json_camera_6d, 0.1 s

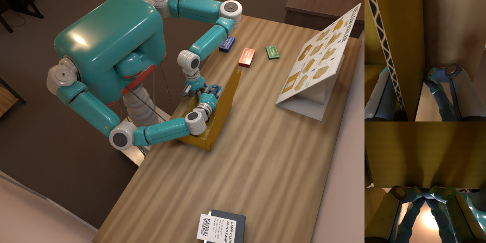R 150 -137 1073, 47 -67 58, -65 -70 -29, 5, tips 0 -9 122, 6 0 121, 0 10 124, -9 0 123. L 77 -117 1169, 24 58 78, -93 36 2, 6, tips 0 5 117, 13 0 122, 0 -15 122, -5 0 118. Base. Camera 939, -12 -54 -83
{"right": {"position": [0.150, -0.137, 1.073], "rotation": [-0.600, 0.242, 0.763, -0.651, -0.702, -0.289], "gripper": 0.005, "thumb": [0.000, -0.009, 0.122], "index": [0.006, 0.000, 0.121], "middle": [0.000, 0.010, 0.124], "ring": [-0.009, 0.000, 0.123]}, "left": {"position": [0.077, -0.117, 1.169], "rotation": [0.269, 0.733, -0.625, -0.933, 0.360, 0.020], "gripper": 0.006, "thumb": [0.000, 0.005, 0.117], "index": [0.013, 0.000, 0.122], "middle": [0.000, -0.015, 0.122], "ring": [-0.005, 0.000, 0.118]}, "base": [0.000, 0.000, 0.000]}

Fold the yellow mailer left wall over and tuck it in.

{"right": {"position": [0.153, -0.132, 1.088], "rotation": [-0.607, 0.246, 0.756, -0.644, -0.710, -0.286], "gripper": 0.008, "thumb": [0.000, -0.011, 0.124], "index": [0.049, 0.000, 0.129], "middle": [0.000, 0.009, 0.123], "ring": [-0.009, 0.000, 0.123]}, "left": {"position": [0.077, -0.115, 1.167], "rotation": [0.262, 0.733, -0.628, -0.936, 0.350, 0.019], "gripper": 0.000, "thumb": [0.000, -0.012, 0.104], "index": [-0.022, 0.000, 0.090], "middle": [0.000, 0.021, 0.089], "ring": [0.021, 0.000, 0.093]}, "base": [0.000, 0.000, 0.000]}
